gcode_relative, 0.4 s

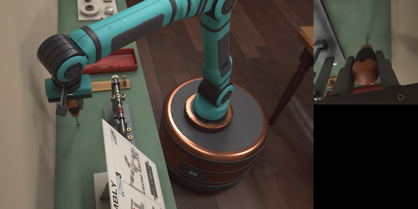R 753 233 1012, -2 -21 -98, 99 -13 0, 31. Camera 783 827 1684, -29 -59 -75, -93 36 8

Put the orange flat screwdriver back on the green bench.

G91 G1 X6.6 Y51.0 Z-37.6 A8.4 B-1.0 C-0.1 S0.1
